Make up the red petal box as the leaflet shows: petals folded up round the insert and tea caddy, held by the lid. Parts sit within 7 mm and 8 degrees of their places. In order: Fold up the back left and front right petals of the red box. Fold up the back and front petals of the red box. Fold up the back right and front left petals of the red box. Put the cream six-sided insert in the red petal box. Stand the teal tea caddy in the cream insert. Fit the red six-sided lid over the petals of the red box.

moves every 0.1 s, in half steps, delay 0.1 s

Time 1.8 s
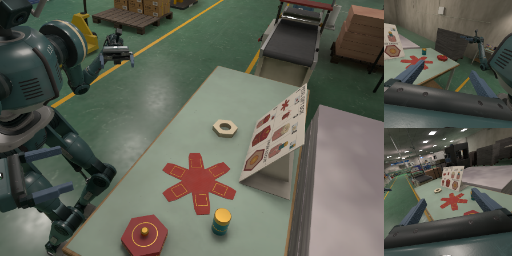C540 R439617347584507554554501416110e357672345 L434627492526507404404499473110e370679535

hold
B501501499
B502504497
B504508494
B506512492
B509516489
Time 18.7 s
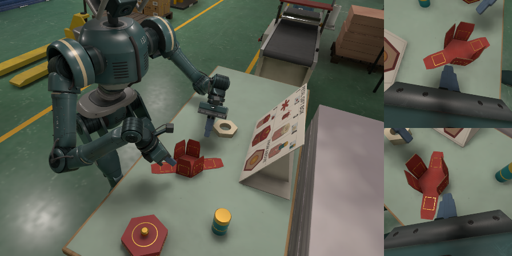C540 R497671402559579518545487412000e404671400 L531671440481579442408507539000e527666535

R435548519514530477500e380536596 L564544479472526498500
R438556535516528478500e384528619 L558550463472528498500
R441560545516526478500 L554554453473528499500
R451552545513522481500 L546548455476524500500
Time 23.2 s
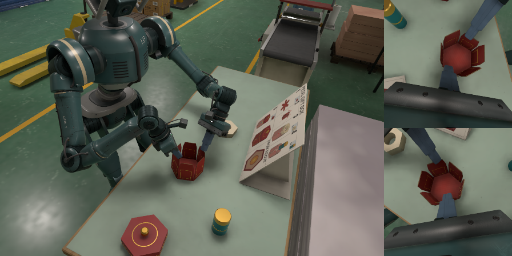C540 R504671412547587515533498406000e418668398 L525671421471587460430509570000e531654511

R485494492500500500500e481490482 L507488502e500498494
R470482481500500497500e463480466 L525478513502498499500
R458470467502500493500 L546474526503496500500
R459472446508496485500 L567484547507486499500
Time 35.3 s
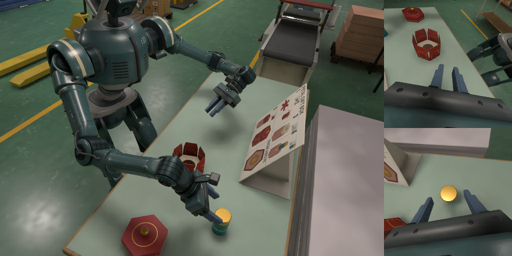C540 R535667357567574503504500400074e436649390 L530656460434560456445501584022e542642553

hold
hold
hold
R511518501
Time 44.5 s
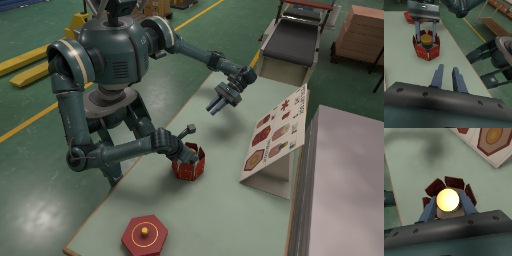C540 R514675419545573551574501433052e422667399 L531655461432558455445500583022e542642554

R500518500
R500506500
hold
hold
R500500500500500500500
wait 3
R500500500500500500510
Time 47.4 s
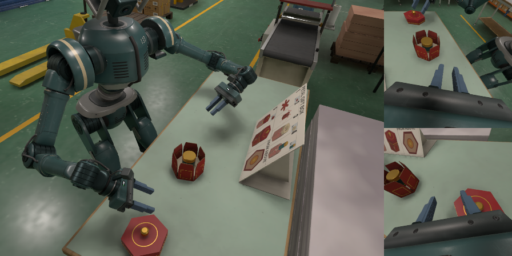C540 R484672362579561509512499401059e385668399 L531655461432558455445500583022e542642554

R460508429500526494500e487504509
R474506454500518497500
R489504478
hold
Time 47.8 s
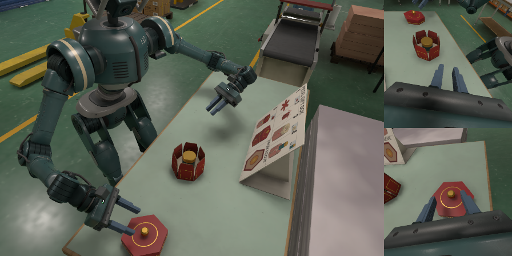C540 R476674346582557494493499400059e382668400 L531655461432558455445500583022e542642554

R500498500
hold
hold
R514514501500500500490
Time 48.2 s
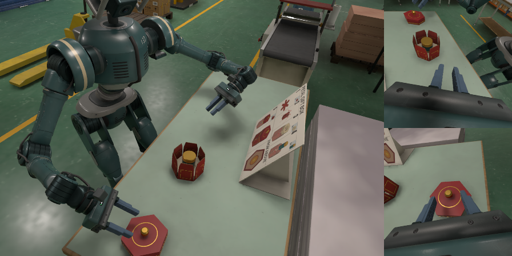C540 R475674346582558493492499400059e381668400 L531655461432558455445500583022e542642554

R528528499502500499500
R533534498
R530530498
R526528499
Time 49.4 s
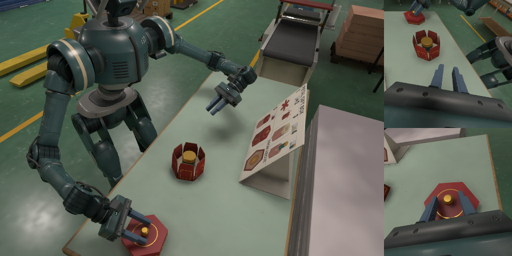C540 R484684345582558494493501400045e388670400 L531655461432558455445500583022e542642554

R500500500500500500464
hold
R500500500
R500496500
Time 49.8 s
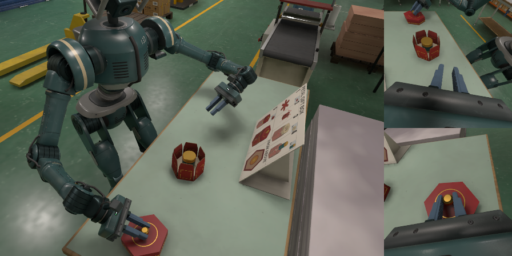C540 R484684345582558494493501400023e388670400 L531655461432558455445500583022e542642554

R503476503
R505454509500498500500
R514444535500492500500e506494492
R524446561499486498500
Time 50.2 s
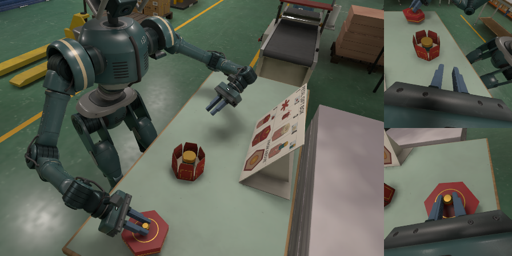C540 R485677347581558495494500400023e388669399 L531655461432558455445500583022e542642554

R533452580500484500500
R536456588500482500500
R537458592502480499500
R537460592502478499500e527504501
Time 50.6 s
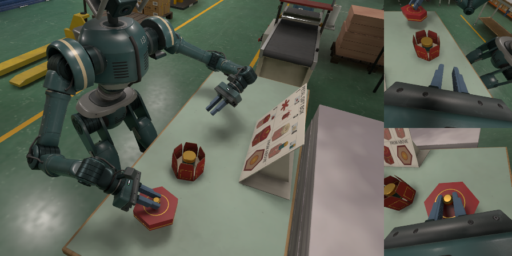C540 R492667364582558504506500400023e390668398 L531655461432558455445500583022e542642554

R536464593502478499500e534506500
R537466595500478500500e536504498
R538472596500476500500e538502499
R541476597502474499500e545502500
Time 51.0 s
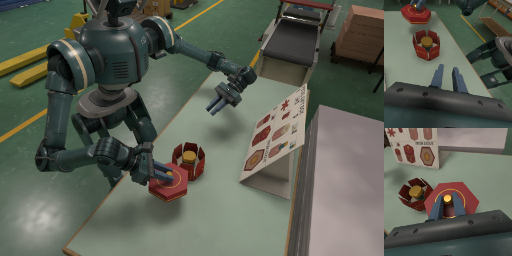C540 R500660384580558518521500402023e396669398 L531655461432558455445500583022e542642554

R540486598502472499500e548504503
R540490598500470500500e551502506
R540496598500468500500e553502509
R539500594502470499500
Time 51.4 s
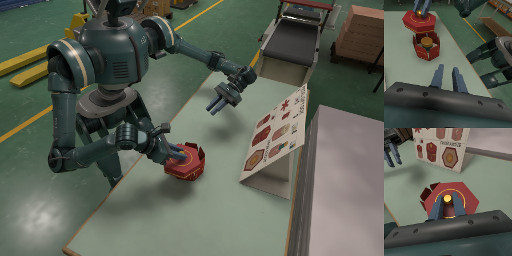C540 R508657404575557534541500409023e406670399 L531655461432558455445500583022e542642554

R530502577502476499500
R522500555500482500500
R512500529500490500500
hold
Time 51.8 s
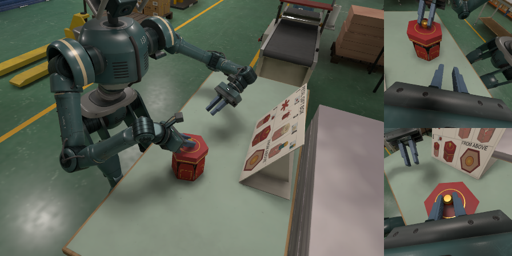C540 R514657419568557546556501417023e415670400 L531655461432558455445500583022e542642554

hold
R499500498
hold
R499504498
R499508498
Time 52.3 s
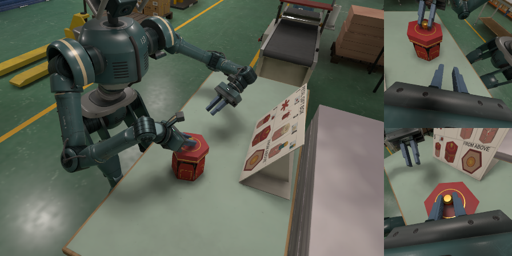C540 R514657419568557546556501417023e416670401 L531655461432558455445500583022e542642554

R499512498498500501500
R499512498
R500510500
R500510500
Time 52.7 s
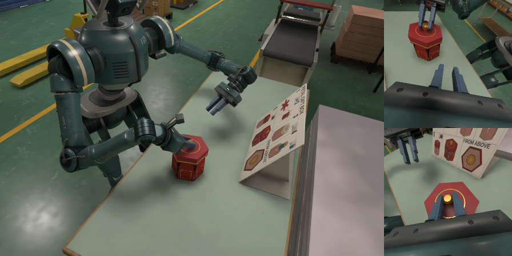C540 R514660419568557546556500417023e415670401 L531655461432558455445500583022e542642554

R498510501
R500510500
R500510500
R500510500
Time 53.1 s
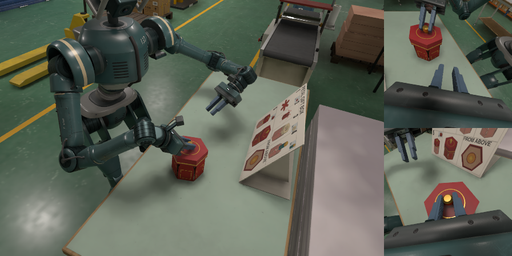C540 R514662419568558546556500417023e414671401 L531655461432558455445500583022e542642554

R500510500
R500510500
R500512500
R500512500
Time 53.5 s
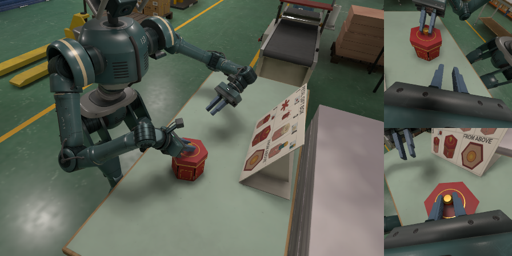C540 R514664419568557546556501417023e413672402 L531655461432558455445500583022e542642554

R500510500
R500510500
R500510500
R500510500
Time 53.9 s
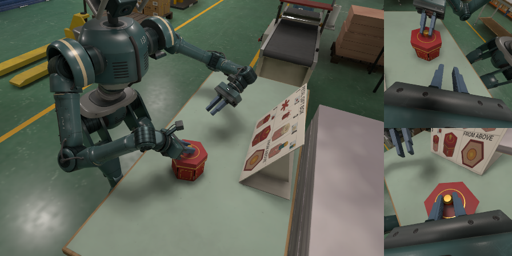C540 R514666419568557546556501417023e412672403 L531655461432558455445500583022e542642554

R500510500
R500510500
hold
R500500500
hold
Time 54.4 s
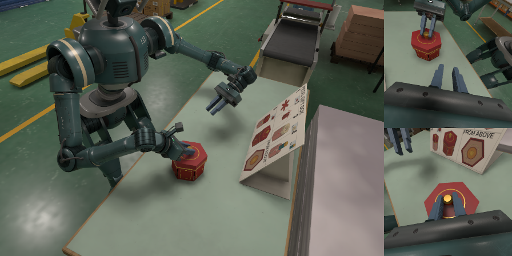C540 R514668419568557546556500417023e412673403 L531655461432558455445500583022e542642554

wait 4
R500500500500500500521
hold
hold
hold
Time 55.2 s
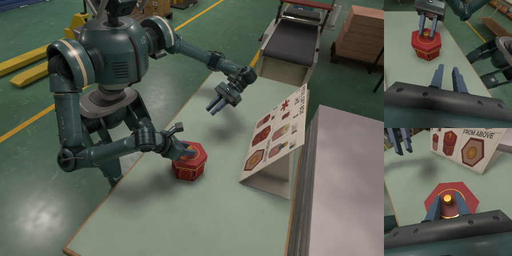C540 R514668419568557546556500417038e412673403 L531655461432558455445500583022e542642554

hold
hold
R493492495
R478470487
R465448478
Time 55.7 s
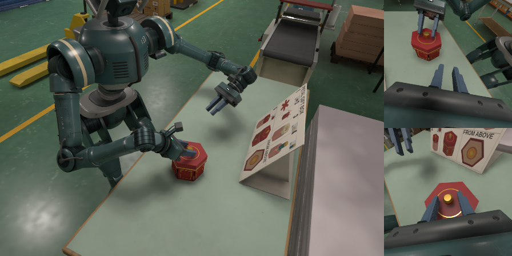C540 R513667419568557546556501417044e412673403 L531655461432558455445500583022e542642554

R454430468
R449422465
R444416463
R447420466e490470467
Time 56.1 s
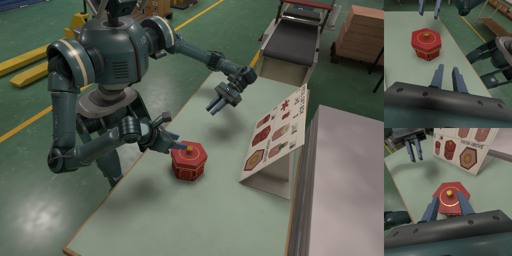C540 R503652412568557546556500417044e408668396 L531655461432558455445500583022e542642554

R458436473
R471458482
R487480491
hold
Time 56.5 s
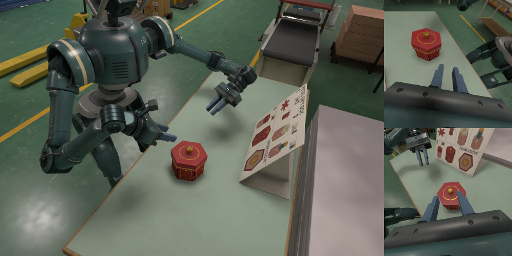C540 R495640407568558546556500417044e406662390 L531655461432558455445500583022e542642554

hold
hold
hold
hold
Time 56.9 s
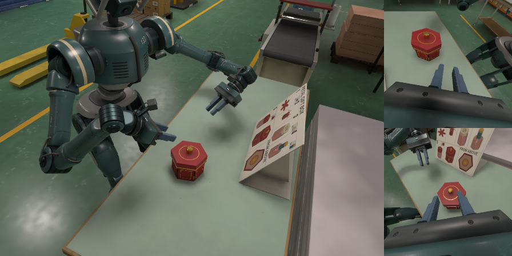C540 R495640407568558546556500417044e406662390 L531655461432558455445500583022e542642554

hold
hold
hold
hold
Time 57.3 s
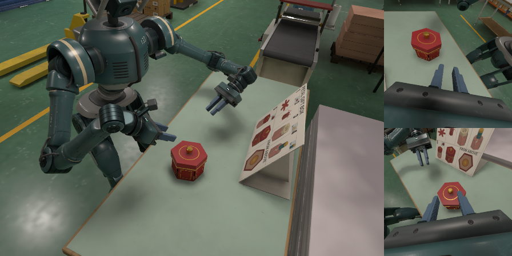C540 R495640407568558546556500417044e406662390 L531655461432558455445500583022e542642554

done
